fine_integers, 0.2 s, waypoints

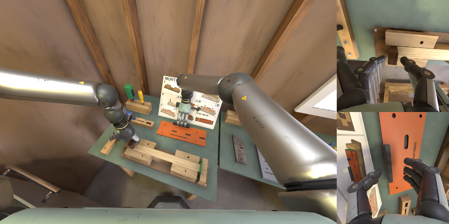R 611 -89 915, -28 7 -96, -92 25 29, 50, tips 0 -35 144, 23 33 147, 0 33 147, -23 33 147. L 420 203 980, 0 -1 -100, -30 -95 1, 34, tips 0 27 144, 23 -101 130, 0 -25 146, -23 -102 129. Base. Camera 136 2 1523, 68 1 -74, 1 -100 0
61076,-8945,91480,17879,-23335,-3385,5002,0,-3464,14439,2303,3297,14656,0,3308,14660,-2303,3294,14668,42008,20316,98025,30919,-4821,48,3372,0,2671,14438,2303,-10133,12997,0,-2471,14607,-2303,-10236,12946,0,0,0

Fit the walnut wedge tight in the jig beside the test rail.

61084,-8952,91474,17881,-23336,-3396,5127,0,-3492,14443,2303,3350,14659,0,3303,14663,-2303,3380,14668,41808,20314,99025,31411,-4829,111,3356,0,2664,14431,2303,-10184,12947,0,-2484,14601,-2303,-10171,12995,68,9,0
